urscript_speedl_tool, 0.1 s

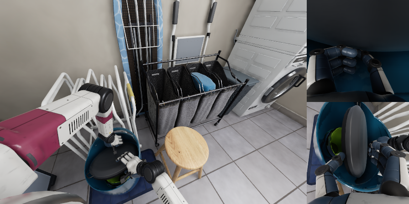R -169 664 192, -73 62 28, -35 -69 63, 68, tips 0 -43 145, 23 43 147, 0 43 147, -23 43 147. L -302 785 369, -9 97 21, -91 0 -42, 0, tips 0 0 145, 23 -11 108, 0 -11 108, -23 -11 109. Camera 1129, 0 67 74, 100 0 0

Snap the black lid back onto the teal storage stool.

speedl(in_tool([0.000, 0.000, 0.000, 0.00, 0.00, 0.00]), a=5) # right
rq_move(149) # right
set_thumb([0.000, 0.000, 0.000]) # right
set_index([0.000, 0.000, 0.000]) # right
set_middle([0.000, 0.000, 0.000]) # right
set_ring([0.000, 0.000, 0.000]) # right
speedl(in_tool([0.000, 0.000, 0.000, 0.00, 0.00, 0.00]), a=5) # left
rq_move(255) # left
set_thumb([0.000, 0.000, 0.000]) # left
set_index([0.000, 0.000, 0.000]) # left
set_middle([0.000, 0.000, 0.000]) # left
set_ring([0.000, 0.000, 0.000]) # left
